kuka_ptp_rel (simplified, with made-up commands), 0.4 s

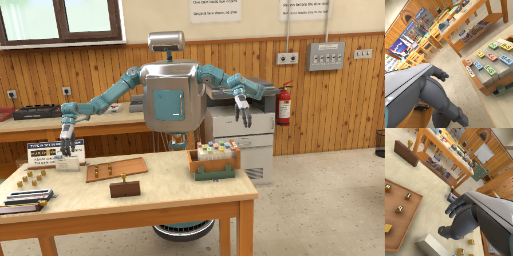R joints 54 35 -28 68 48 -66 -5, 636 -349 127, 1 1 -100, 98 22 1, 35, tips 15 22 124, 21 72 125, 4 72 126. L joints -29 62 46 136 49 -90 51, 346 469 220, 0 0 -100, -85 -52 0, 96, tips 15 12 123, 21 -106 124, 4 -106 125. Torso joints 348. Base. Camera 1746 611 631, -92 -27 -30, -26 96 -5

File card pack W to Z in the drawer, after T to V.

R: PTP_REL {A1 -0.04, A2 0.01, A3 -0.04, A4 0.28, A5 -0.12, A6 -0.11, A7 0.23}
R: GRIP(35.5)
L: PTP_REL {A1 -0.08, A2 -0.20, A3 0.15, A4 -0.12, A5 0.02, A6 0.11, A7 -0.27}
SET_base({forward 8.3, left -47.4, turn_left -4.54})
